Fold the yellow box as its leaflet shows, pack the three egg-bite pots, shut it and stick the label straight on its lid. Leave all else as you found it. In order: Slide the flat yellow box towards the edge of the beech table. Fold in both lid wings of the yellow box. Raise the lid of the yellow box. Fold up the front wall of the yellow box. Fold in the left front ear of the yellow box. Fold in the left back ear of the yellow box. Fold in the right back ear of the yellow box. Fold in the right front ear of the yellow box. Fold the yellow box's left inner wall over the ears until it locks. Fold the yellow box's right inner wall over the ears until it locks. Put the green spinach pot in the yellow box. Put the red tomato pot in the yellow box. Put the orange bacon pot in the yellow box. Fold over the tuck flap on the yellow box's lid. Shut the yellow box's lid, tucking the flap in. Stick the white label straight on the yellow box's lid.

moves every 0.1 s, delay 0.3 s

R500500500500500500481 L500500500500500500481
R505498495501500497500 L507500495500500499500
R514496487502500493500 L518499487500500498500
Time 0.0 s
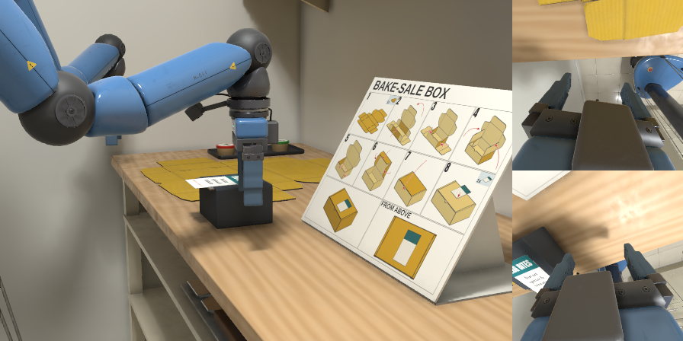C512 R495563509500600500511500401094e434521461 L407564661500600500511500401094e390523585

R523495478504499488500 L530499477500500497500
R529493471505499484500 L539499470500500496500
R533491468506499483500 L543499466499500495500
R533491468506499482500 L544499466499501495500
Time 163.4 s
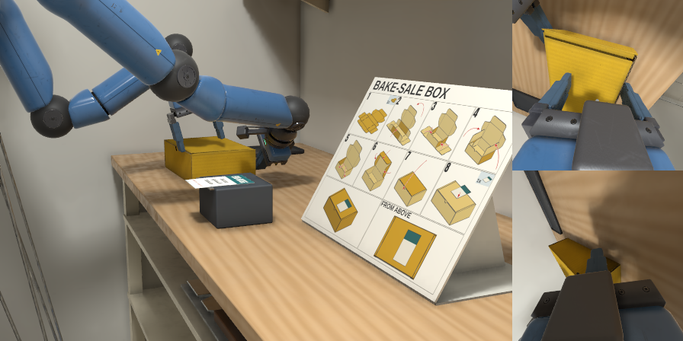C512 R500577646469564570526577442000e460516556 L465562640522597509411524461094e384541614

L493495496
L494498497
hold
hold
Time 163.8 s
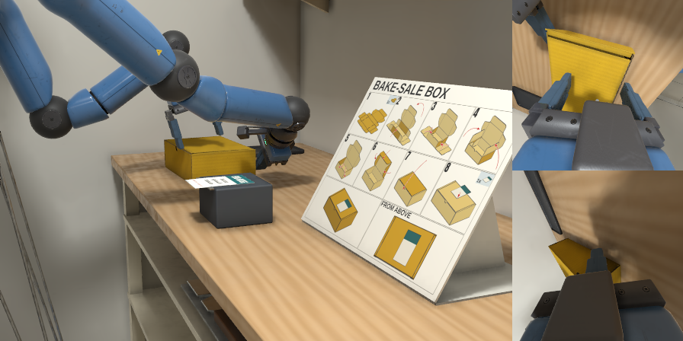C512 R500577646468564570526577441000e460516556 L464560640524597510412526461094e383542614

hold
R505493494500501500500
R510486488
R511483485500501500500 L500499500
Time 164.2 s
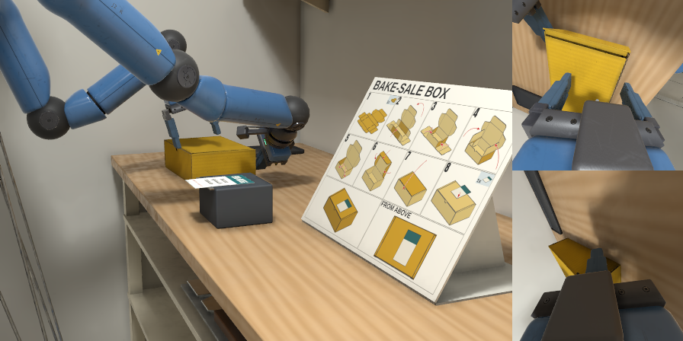C512 R500577646469564570526577441000e460516556 L463560639524597510412526461094e382542614

R510483484500501499530
R506489479497498493500
R501494474494495487500
R497497472493494484500
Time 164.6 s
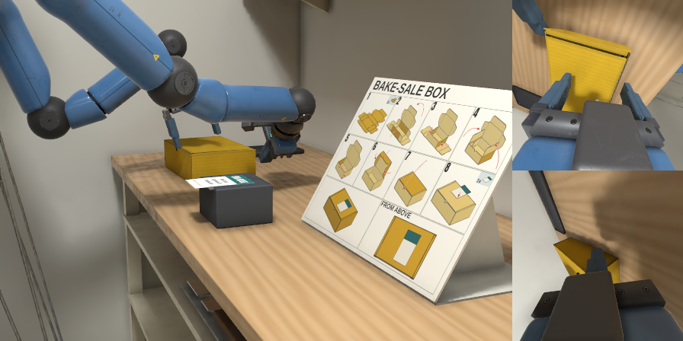C512 R504571641470564570526577441000e459519553 L463560639524597510412526461094e382542614

R495497472493493484500
R493496472493493484500
R492496473493494484500
R490497474494494484500
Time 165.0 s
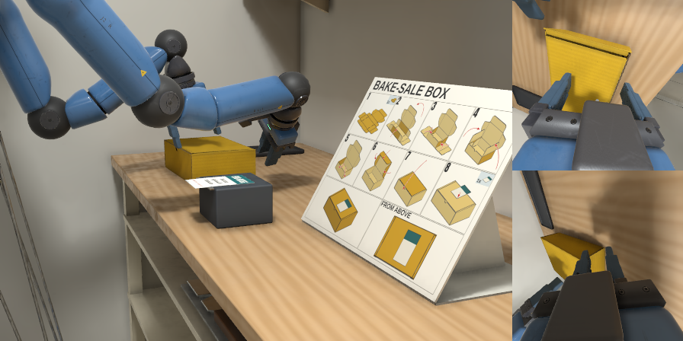C512 R504569630479575562544564437030e453527546 L463560639524597510412526461094e382542614

R487497474494494483500
R485497474493494483500
R484496475493494484500
R483496475493494484500
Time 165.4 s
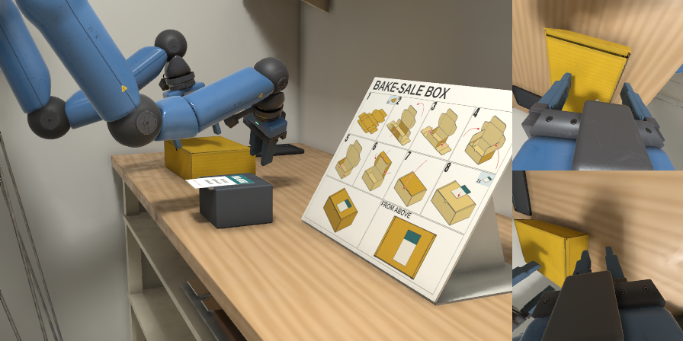C512 R500567618493584553563545437030e443535540 L463560639524597510412526461094e382542614

R483496475493494483500
R484497476493494483500
R484497476493494484500
R484497475493495484500
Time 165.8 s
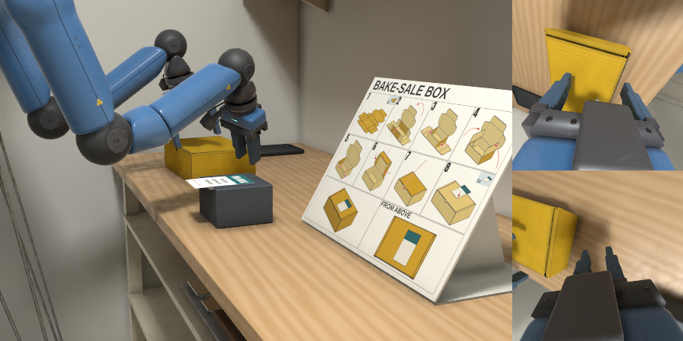C512 R492565605514589543578516440030e428543531 L463560639524597510412526461094e382542614

R485497474493495484500
R486497474493494484500
R486496474493494483500
R486496475493494483500
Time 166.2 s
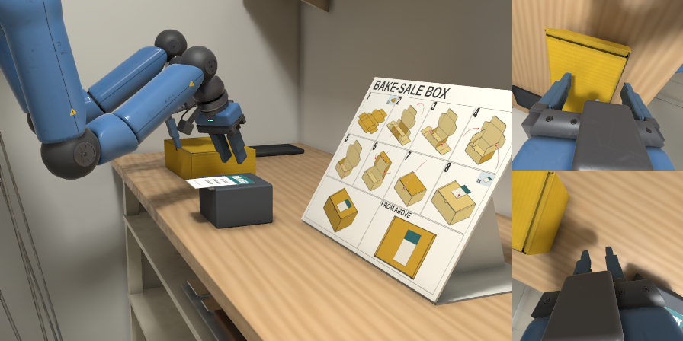C512 R486564595531588536584493445030e419546524 L463560639524597510412526461094e382542614

R486497475493494484500
R486497474493494484500
R486496474493495484500
R485496474494495483500
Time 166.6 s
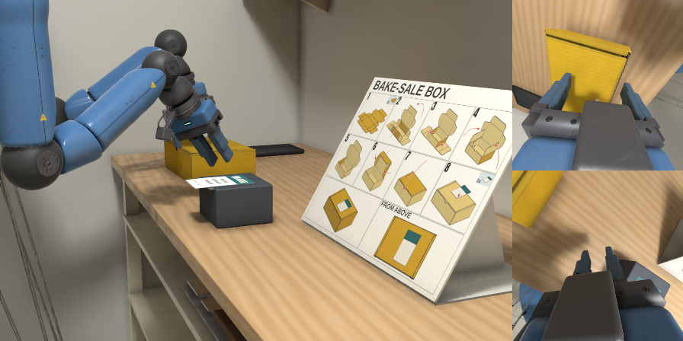C512 R479562584549582530583466455030e406548512 L463560639524597510412526461094e382542614

R485497474494494483500
R485497474493494484500
R485497475493495484500
R486497475493495483500
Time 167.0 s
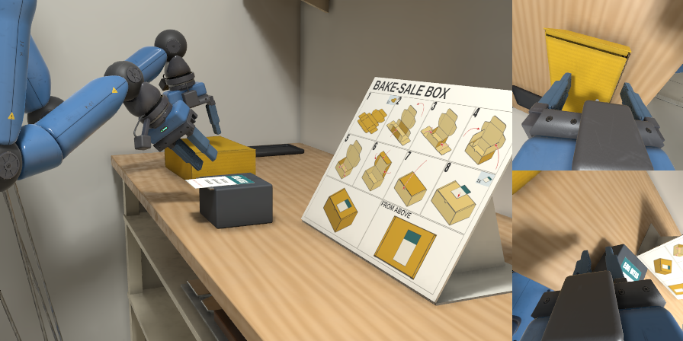C512 R473560573566570527575442467030e395545495 L463560639524597510412526461094e382542614

R487498474493494483500
R488499474493494484500
R490499474494494484500
R492499474494494483500
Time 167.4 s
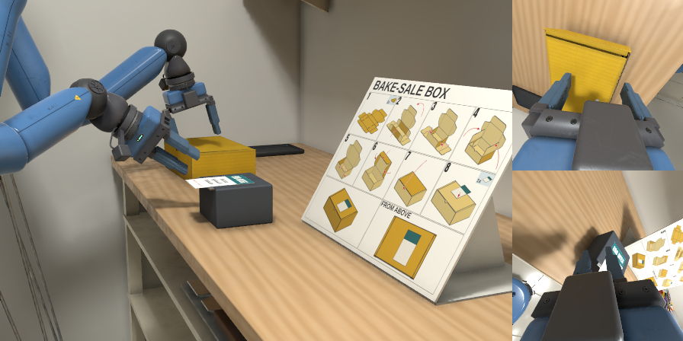C512 R466559562579555527560422480030e391538474 L463560639524597510412526461094e382542614

R493500473493495483500
R494500473493495483500
R495500474494494484500
R497500479495495487500
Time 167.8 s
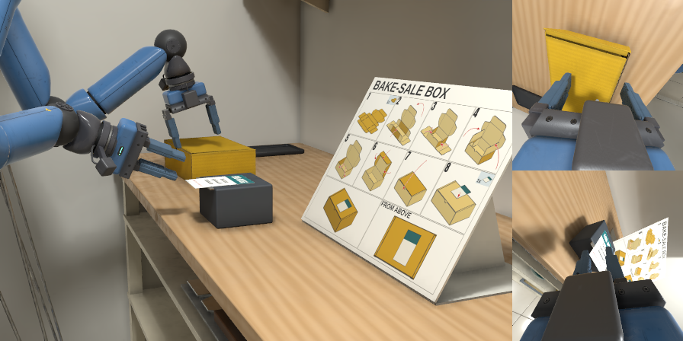C512 R462559550588537530540409494030e396528456 L463560639524597510412526461094e382542614

R498500485496497490500
R499499492
hold
hold
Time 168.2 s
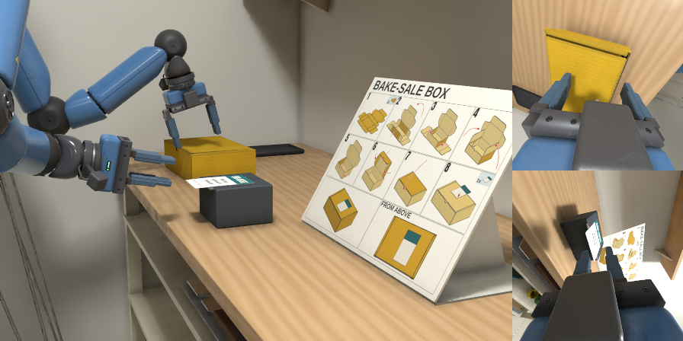C512 R459559540592520535519402505030e412519446 L463560639524597510412526461094e382542614

hold
hold
hold
R504504502
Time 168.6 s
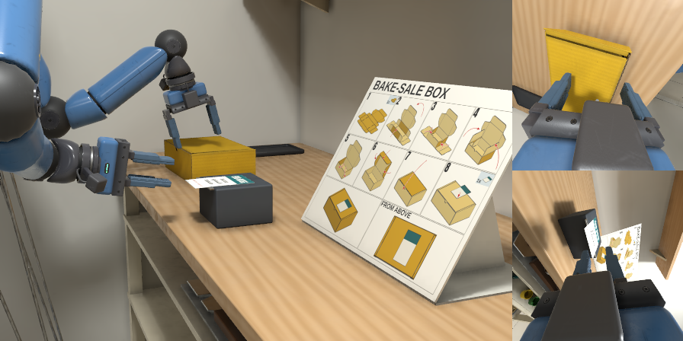C512 R459559539592518535517402506030e420517446 L463560639524597510412526461094e382542614

R507507504500500499500
R506507504
R507506505500500500495
R511506505
